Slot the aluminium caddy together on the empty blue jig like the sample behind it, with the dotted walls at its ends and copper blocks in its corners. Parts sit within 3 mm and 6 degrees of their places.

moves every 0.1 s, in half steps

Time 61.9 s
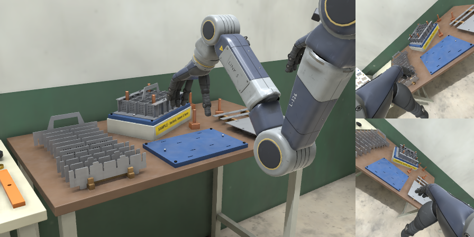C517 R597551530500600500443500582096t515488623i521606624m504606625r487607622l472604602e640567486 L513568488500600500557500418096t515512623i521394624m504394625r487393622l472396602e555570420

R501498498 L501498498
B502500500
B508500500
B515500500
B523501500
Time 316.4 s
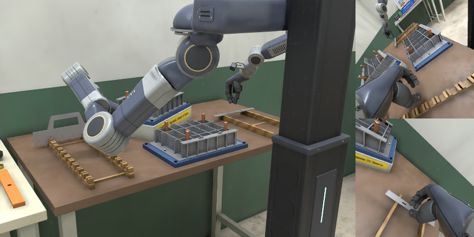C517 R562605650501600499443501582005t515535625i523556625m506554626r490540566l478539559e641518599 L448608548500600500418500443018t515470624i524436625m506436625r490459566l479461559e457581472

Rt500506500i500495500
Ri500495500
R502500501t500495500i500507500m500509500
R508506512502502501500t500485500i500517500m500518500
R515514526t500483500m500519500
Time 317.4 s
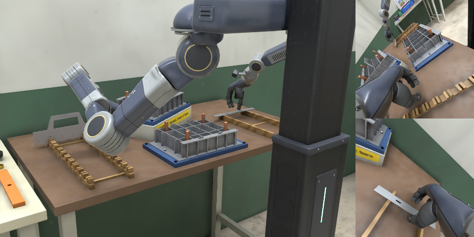C517 R566613658500600500444501583033t515523625i524571626m506571625r490540566l478539559e641525601 L448608548500600500418500443018t515470624i524436625m506436625r490459566l479461559e457581472

R502504496e500502500
Re500502500
hold
hold
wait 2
R501506498
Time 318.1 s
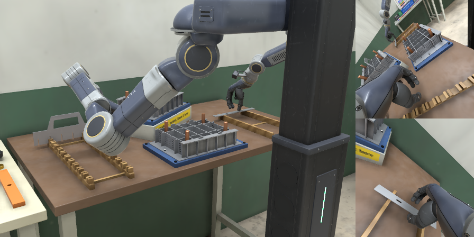C517 R566614658500600500444500583033t515523625i524571626m506571625r490540566l478539559e641525601 L448608548500600500418500443018t515470624i524436625m506436625r490459566l479461559e457581472

R501514498
R498518499502500501500
R498518499
hold
hold
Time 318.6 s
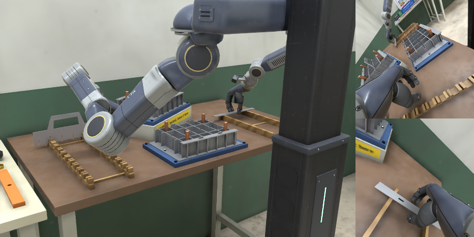C517 R565618658500600500444500583033t515523625i524571626m506571625r490540566l478539559e640529601 L448608548500600500418500443018t515470624i524436625m506436625r490459566l479461559e457581472

R501498498
hold
Rt500506500i500495500m500496500
Rt500507500i500494500m500495500
R501500498i500494500m500495500
Rt500506500i500494500m500495500
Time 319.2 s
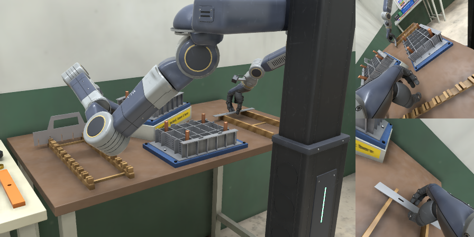C517 R565618658500600501444500583022t515529625i524565626m506567625r490540566l478539559e640529601 L448608548500600500418500443018t515470624i524436625m506436625r490459566l479461559e457581472

Rt500505500i500494500m500495500
Rt500505500i500494500m500495500
Rt500500499i500499499m500495500
Rt500507498i499495498m500498499r500500499
Rt501516495i499492497m500495497r500500497l501500498
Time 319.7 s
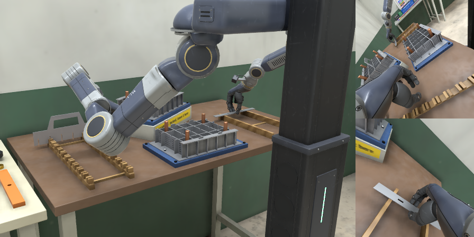C517 R565618658500600501444500583016t515530625i524561625m506562626r490540566l478539559e640529601 L448608548500600500418500443018t515470624i524436625m506436625r490459566l479461559e457581472

Rt503525492i498488497m500492496
Rt503526491i498487496m500490496r500500497l501500497
Rt503524491r500500497
R501500498t503522492m499491496l501500498
Rt502516494r500500497l500500498
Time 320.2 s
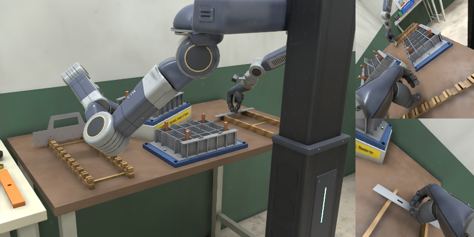C517 R565617658500600501444499583004t515538623i523556624m506559624r490540562l479539556e640529601 L448608548500600500418500443018t515470624i524436625m506436625r490459566l479461559e457581472

Rt502517493l500500498
Rt502518493i499492497m500492497r500500497l500500498
hold
Rr500501497l500501498
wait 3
Rr500501499l500501499
hold
hold
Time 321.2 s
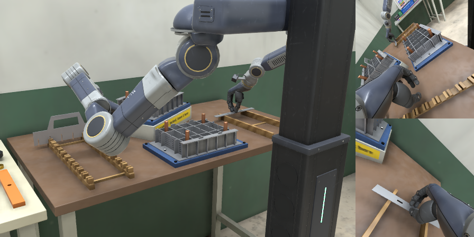C517 R565617658500600501444499583004t515538623i524556624m507559624r490542556l478541551e640529601 L448608548500600500418500443018t515470624i524436625m506436625r490459566l479461559e457581472

R501502498t502519492r499502499
R501500498
R501494498
R502486496e497488501
R502474496e498476499
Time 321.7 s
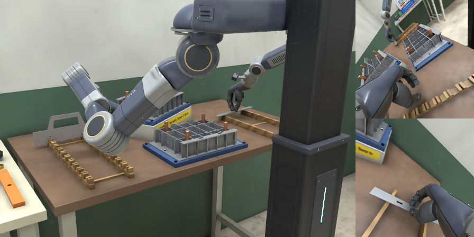C517 R565616658500600501444500583004t514539623i524555624m507560625r490543556l478541551e640527601 L448608548500600500418500443018t515470624i524436625m506436625r490459566l479461559e457581472

R499466491
R492454473498500499500
R484446454
R478452434496500498500e504462491
R473462419e499466493
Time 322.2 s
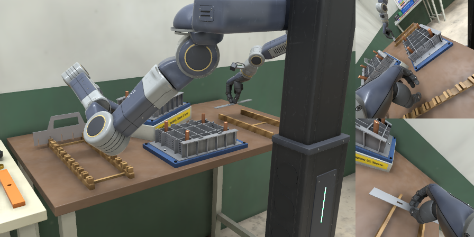C517 R562604647501600499444501583004t514539623i524555624m507560625r490543556l478541551e642518599 L448608548500600500418500443018t515470624i524436625m506436625r490459566l479461559e457581472

R470468416496498498500e504492495
R470470416494498498500e505508498
R468472417494500498500
R463474417495500496500e481508514
R454478420e468522524
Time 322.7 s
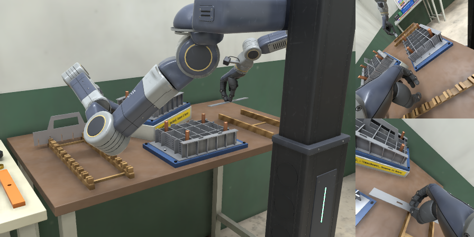C517 R554597627503600496444505582004t514539623i524555624m507560625r490543556l478541551e642517599 L448608548500600500418500443018t515470624i524436625m506436625r490459566l479461559e457581472

R445482425497500497500
R436488430497502497500
R431494436496502498500e418506541
R427498441496502498500e406506538
R426498443499504497500e395508534
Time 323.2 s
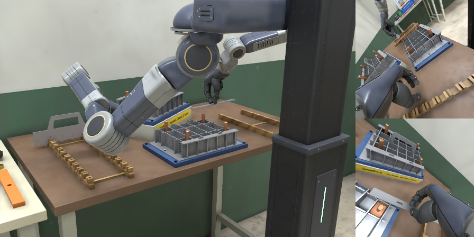C517 R534594607505600493445509583004t514539623i524555624m507560625r490543556l478541551e623520609 L448608548500600500418500443018t515470624i524436625m506436625r490459566l479461559e457581472

R425500442499504497500e393508527
R425500442e389512516
R426498443498502499500e393512507
R426498443498504499500e392508498
R426500443e395512491
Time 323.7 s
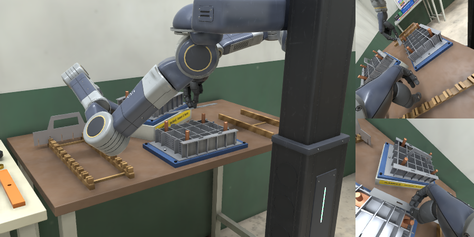C517 R513594591507599491448511585004t514539623i524555624m507560625r490543556l478541551e594523612 L448608548500600500418500443018t515470624i524436625m506436625r490459566l479461559e457581472

R431504447498502499500e403514483
R455522464
R478538480
R496540494
R503530499500500500500
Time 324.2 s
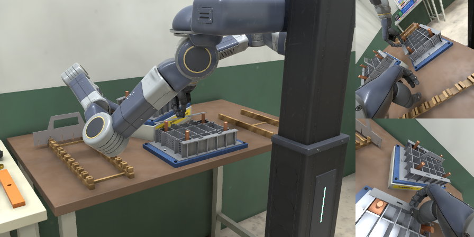C517 R504601584507599490449512585004t514539623i524555624m507560625r490543556l478541551e578529610 L448608548500600500418500443018t515470624i524436625m506436625r490459566l479461559e457582472

R504518500
R503508499
hold
hold
hold
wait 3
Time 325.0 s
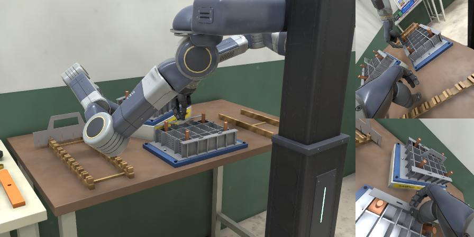C517 R504604584507599490449512585004t514539623i524555624m507560625r490543556l478541551e578530610 L448608548500600500418500443018t515470624i524436625m506436625r490459566l479461559e457582472

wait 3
R504500500500502500500
R503500499500504500500
R503500497501504498500
R502500494499506497500
R502500494499508497500
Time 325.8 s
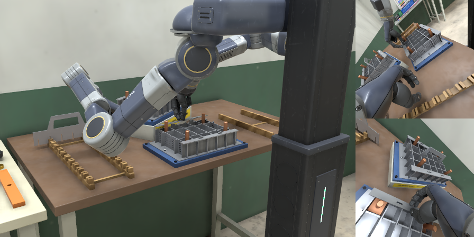C517 R504604584508599489453513587004t514539623i524555624m507560625r490543556l478541551e576531609 L448608548500600500418500443018t515470624i524436625m506436625r490459566l479461559e457582472

R502500496499508497500
R503500499499506497500e492498499
R503500499e496494498
R503502497
R503504497
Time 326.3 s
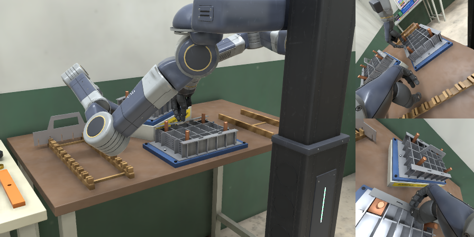C517 R504605583510599489456514589004t514539623i524555624m507560625r490543556l478541551e575530609 L448609548500600500418500443018t515470624i524436625m506436625r490459566l479461559e457581472

R503502497
hold
R506500496
R507502494503500503500
R506502496508500506500
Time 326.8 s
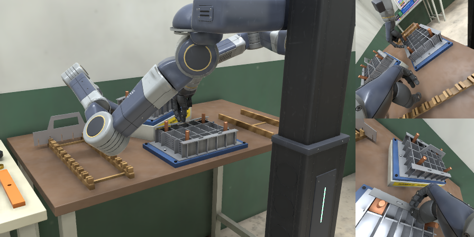C517 R505605583508599490456512589004t514539623i524555624m507560625r490543556l478541551e575531609 L448608548500600500418500443018t515470624i524436625m506436625r490459566l479461559e457581472

R503500497510500506500
hold
hold
hold
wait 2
R505502498510500508500
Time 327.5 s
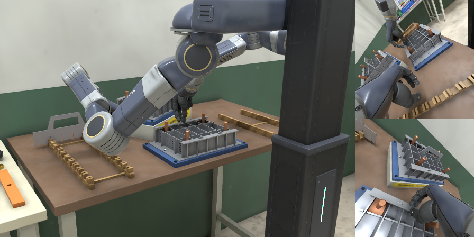C517 R505605583506600494456508589004t514539623i524555624m507560625r490543556l478541551e574531608 L448608548500600500418500443018t515470624i524436625m506436625r490459566l479461559e457581472

R506506496518500514500
R504506495517500511500
R503504497510500506500e489500495
R503502497505500504500
hold
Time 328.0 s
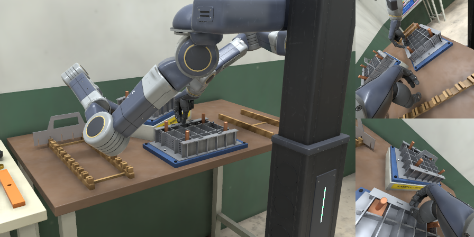C517 R505606582498600505456494589004t514539623i524555624m507560625r490543556l478541551e571532608 L448608548500600500418500443018t515470624i524436625m506436625r490459566l479461559e457581472

hold
hold
hold
Re506512502
Re512538503
Re518556503
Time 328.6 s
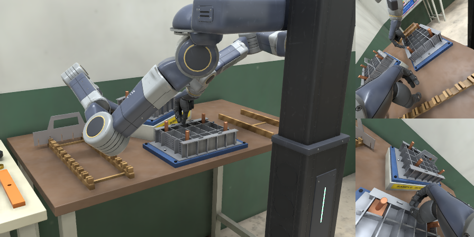C517 R505606582497600505456494590004t514539623i524555624m507560625r490543556l478541551e573535608 L448608548500600500418500443018t515470624i524436625m506436625r490459566l479461559e457581472

Re521558502
Rt503517493m499491495e519562497 L503498499
R503502499t503512495i499496498m499494496r500499501l500500501 L503484499
Rt502498499i500506500m499502498r500498505l500499503 L503466499
Rt501487501i501513501m500508500r500499506l500499505 L502436501e474468504
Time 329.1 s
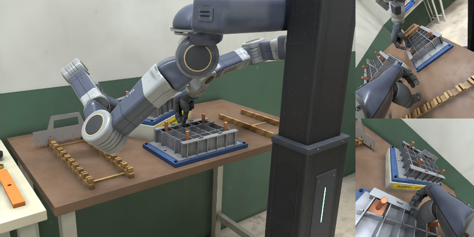C517 R505607582497600505456494590006t514539622i523557624m507562624r490542559l478541553e576546608 L448603548500600500418500443019t515470624i524436625m506436625r490459566l479461559e456580473

R503498499t501484502i501515502m499510501r500498508l501498507 L499412502500498500500e455438494
Rt501482502i500512501 L489418506500488500500e455432488
R503496499t500490501i499505500l501499503 L476442511500476500500e471452492
R502484501t500497500m500501500r500500502l501500501 L469470517500468500500e487478499
R502470501t500501500i500499500 L464490519500464500500
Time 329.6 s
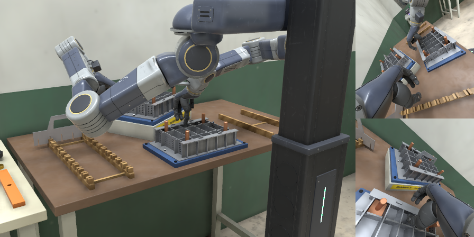C517 R505605582497600505456494590035t515521624i523571625m506571626r490540565l479539559e576545608 L443588551500600500428500431019t515470624i524436625m506436625r490459566l479461559e448568471

R511452505500494500500t500502500l500500501 L463500521500462500500
R523440507500484500500 L463500521502462501500
R535454515500474500500 L463500521502462501500
R544482519498466499500 L463500521500462500500
R550498521499464497500 L465500522499464502500
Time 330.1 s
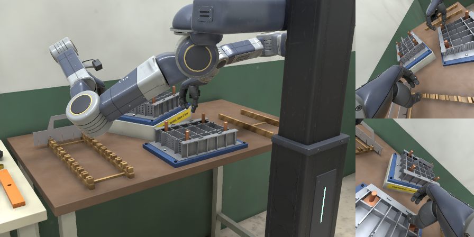C517 R513595586497600504438495578032t515523624i524570625m506571625r490540566l478539560e590539612 L430589557501600500460500408019t515470624i524436625m506436625r490459566l479461559e448568471

R549502523499464497500e602482506 L465500522501464503500
R547502522498464499500e605478499 L464500519502464501500
R548502520498464499500e605474492 L462500519500464500500
R549500518498464499500 L462500519499462502500
R548498520498464499500 L463498521501462503500
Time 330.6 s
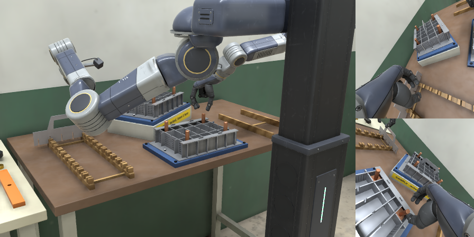C517 R525595592498600503415496553032t515523624i524570625m506571625r490540566l478539560e618533611 L420589563500600500494500400019t515470624i524436625m506436625r490459566l479461559e447568474

R548500520500462500500 L463498521502464501500
R548502520500462500500 L464500519500464500500
R547500522498464499500 L462502519499464502500
R547500522498464499500 L461502520499464502500
R547500522499462497500 L461500520502462501500
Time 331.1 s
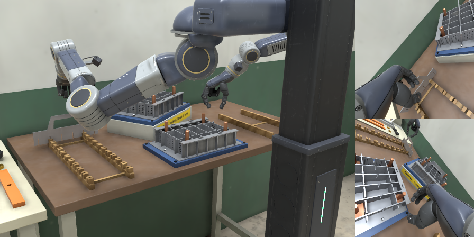C517 R538596598498600502402498520032t515523624i524570625m506571625r490540566l478539560e638522602 L409589569500600500528500404019t515470624i524436625m506436625r490459566l479461559e446566478

R545500521501464498500e535470474 L464500519502462501500
R545500521500464500500e539506475 L464500519499464502500
R546502519500462500500e541540476 L464502519499466502500
R546500519500462500500e538556477 L472510514499474502500
R546500519498462499500e527550481 L484516508501484503500
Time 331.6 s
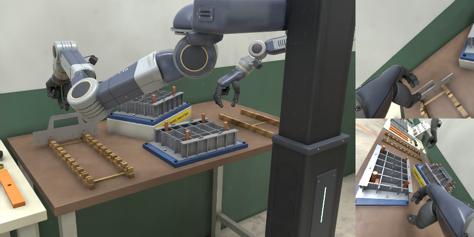C517 R551596605499600501401499487032t515523624i524570625m506571625r490540566l478539560e650525594 L399591574500600499555500416019t515470624i524436625m506436625r490459566l479461559e445562484

R546500519499462497500 L495514502502492501500
R546500519501462498500 L499508497
R546500519500462500500
R546506519499462497500e497522503
R542524518499466497500e490516509 L503498499
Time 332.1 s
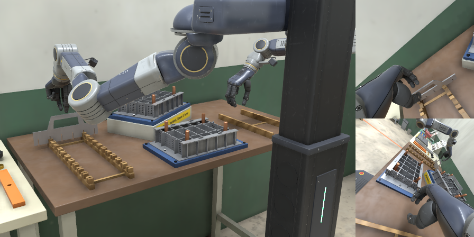C517 R562597610500600500410500456032t515523624i524570625m506571625r490540566l478539560e653535591 L399593574500600500557500418019t515470624i524436625m506436625r490459566l479461559e445564485

R537546516501470498500
R524552510501480498500
R510544502
R503526497500498500500
R503508499
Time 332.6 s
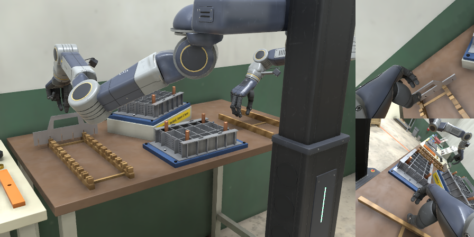C517 R567608612500600500418500443032t515523624i524570625m506571625r490540566l478539560e652541592 L399593574500600500557500418019t515470624i524436625m506436625r490459566l479461559e445564485

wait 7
R499498497
hold
hold
R501500498
hold
Lt500499500i500501500m500502500
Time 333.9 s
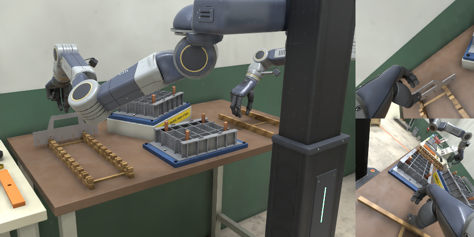C517 R567608612500600500418500443032t515523624i524570625m506571625r490540566l478539560e652542592 L399593574500600500557500418019t515470624i524436625m506436625r490459566l479461559e445564485

L501510498t500496500i500504500m500505500
L500522500
L501530503i500504500m500505500
L501530503t500497500i500504500m500505500
L500518500t500497500i500504500m500505500
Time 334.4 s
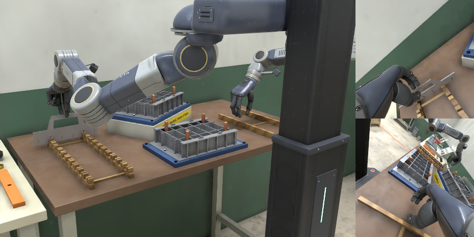C517 R567608612500600500418500443032t515523624i524570625m506571625r490540566l478539560e652542592 L399599575500600500557500418009t515466624i524441625m506443625r490459566l479461559e447566485

L501506498t500497500i500504500m500505500
Lt500497500i500504500m500505500
Lt500496500i500504500
Lt500501500i500505500m500500499
Lt500496499i500501500m500503499
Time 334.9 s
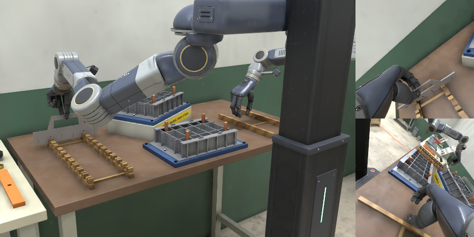C517 R567608612500600500418500443032t515523624i524570625m506571625r490540566l478539560e652542592 L399599575500600500557500418001t515463625i524447625m506447626r490459566l479461559e447567485

Lt502481492i498508496m499510494r500500498l500500498
Lt504466483i496514492m498517490r500500497
Lt506462478i496517490m498520487l501500497
Lt506463479i496516491m498519488r500500497
Lr500500497l503503502
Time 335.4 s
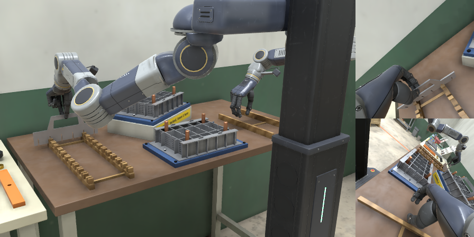C517 R567608612500600500418500443032t515523624i524570625m506571625r490540566l478539560e652542592 L399600575500600500557500417000t515460623i522448624m506449625r490459563l479461557e447567485

Li497517492
hold
Li494517491l502502503
Li496517491l502502503
hold
hold
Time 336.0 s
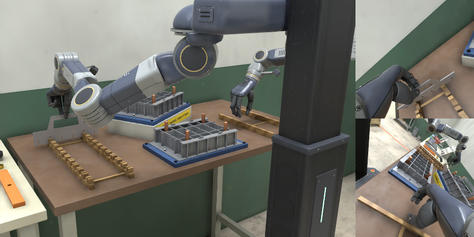C517 R567608612500600500418500443032t515523624i524570625m506571625r490540566l478539560e652542592 L399600575500600500556500417000t515460623i522449624m506449625r490459561l482466561e447567485

L502498496498498499500
hold
L501498498
hold
hold
L501482498
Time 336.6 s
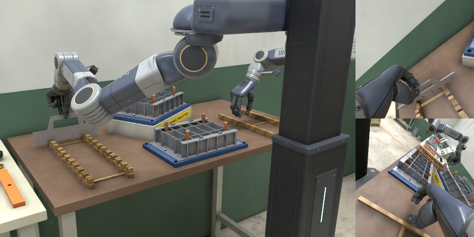C517 R567608612500600500418500443032t515523624i524570625m506571625r490540566l478539560e652542592 L399600575500600499557500418000t514460623i522449624m506449625r490460561l482466562e447566485

L506466496
L525456482
L544454467e499498467
L565460454e505510452
L579470446e511520448
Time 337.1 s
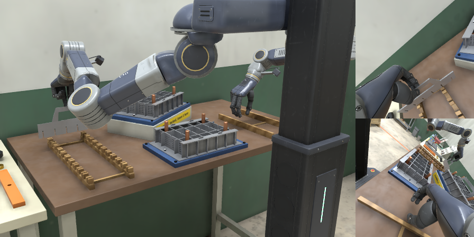C517 R567608612500600500418500443032t515523624i524570625m506571625r490540566l478539560e652541592 L407590569499600500557500418000t515460623i522448624m506449625r490459561l482466562e447566478

L585476442e517528449
L586476441e518524453
L588478441e519522456
L588478441e519518460
L586476441e519516465
